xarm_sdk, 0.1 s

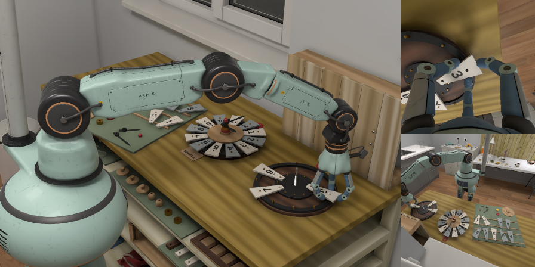R 611 -330 48, 1 -4 -100, -75 -66 2, 39, tips 0 -27 146, 23 13 146, -25 14 146. Base. Camera -416 -1080 974, 51 69 -51, 80 -60 0
arm.set_servo_cartesian([611.1, -329.6, 47.7, 178.6, -2.2, -48.3])
arm.set_gripper_position(232)
arm.move_thumb(0.0, -27.1, 146.0)
arm.move_index(23.2, 13.3, 145.5)
arm.move_middle(-24.8, 13.8, 145.8)
base.move(0.0, 0.0, 0.0)

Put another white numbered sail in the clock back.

arm.set_servo_cartesian([610.8, -328.6, 44.3, 178.6, -2.4, -48.0])
arm.set_gripper_position(142)
arm.move_thumb(0.0, -16.9, 141.7)
arm.move_index(15.1, 8.3, 142.4)
arm.move_middle(-11.9, 3.9, 139.9)
base.move(0.0, 0.1, 0.0)
